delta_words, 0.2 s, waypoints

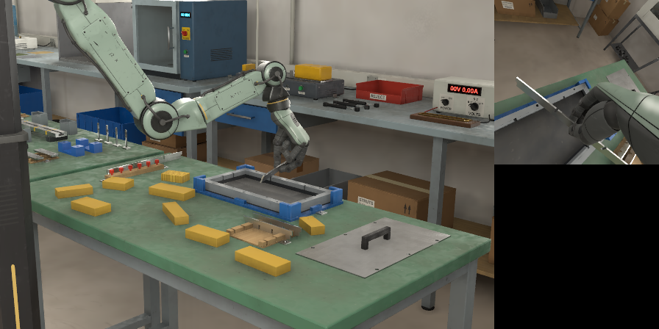R 100 518 1956, -36 93 10, 89 37 -25, 0, tips 19 47 148, 30 65 150, 9 63 149, -13 52 67. Base. Camera 624, 0 26 97, 100 0 0

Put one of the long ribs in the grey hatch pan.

R left 8 away 7 tipnear 1 ccw 13 tipright 5t500516494i499492497m499490495r500500500 B500500500
